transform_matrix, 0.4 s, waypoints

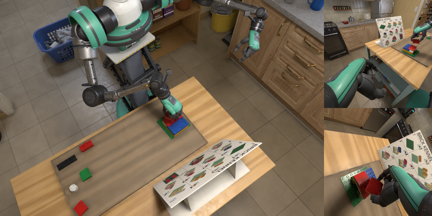R 485 -119 1015, -6 -22 -97, 91 38 -14, 28, tips 14 17 124, 15 74 125, 6 45 63, -10 42 56, -22 41 51. L 477 372 1060, -28 -51 -82, -87 49 0, 38, tips 15 -10 124, 15 -84 125, 6 -43 74, -10 -40 66, -21 -39 59. Base. Camera 892 -485 2014, -40 31 -86, 66 75 -4
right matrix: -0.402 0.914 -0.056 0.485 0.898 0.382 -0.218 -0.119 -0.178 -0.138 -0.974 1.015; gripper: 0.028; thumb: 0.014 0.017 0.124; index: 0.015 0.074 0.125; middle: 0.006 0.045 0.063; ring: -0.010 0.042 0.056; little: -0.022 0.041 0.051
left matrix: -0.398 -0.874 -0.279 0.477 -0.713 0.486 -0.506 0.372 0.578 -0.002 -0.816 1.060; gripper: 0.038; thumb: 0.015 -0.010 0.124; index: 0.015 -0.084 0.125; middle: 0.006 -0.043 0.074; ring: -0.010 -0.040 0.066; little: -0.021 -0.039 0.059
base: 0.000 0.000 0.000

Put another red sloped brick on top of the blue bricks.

right matrix: -0.124 0.983 -0.139 0.519 0.976 0.096 -0.196 -0.095 -0.179 -0.160 -0.971 1.005; gripper: 0.013; thumb: 0.016 0.030 0.122; index: 0.016 0.061 0.123; ring: -0.010 0.042 0.057; little: -0.021 0.041 0.051
left matrix: -0.398 -0.874 -0.279 0.477 -0.712 0.486 -0.507 0.373 0.578 -0.003 -0.816 1.060; gripper: 0.039; ring: -0.010 -0.040 0.065; little: -0.021 -0.040 0.059
